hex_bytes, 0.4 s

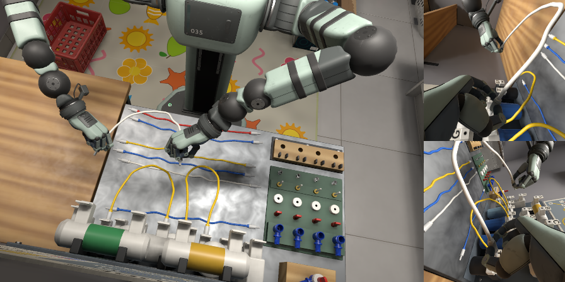R -230 796 306, -1 87 -48, 89 -21 -40, 3, tips 14 28 90, 16 48 91, 5 38 52, -9 37 47. L -11 744 269, -13 88 -46, 97 20 11, 1, tips 14 -29 90, 17 -49 92, 5 -38 52, -8 -37 47. Base. Camera 956, 9 91 40, 100 -10 0

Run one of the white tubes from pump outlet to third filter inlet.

66F918A756428A25BFFFF7FC8267F38017E67F280080080080080080069A50C9DC9BB89EA2DFFF80080080080C80D7F5800800800800800800800800800
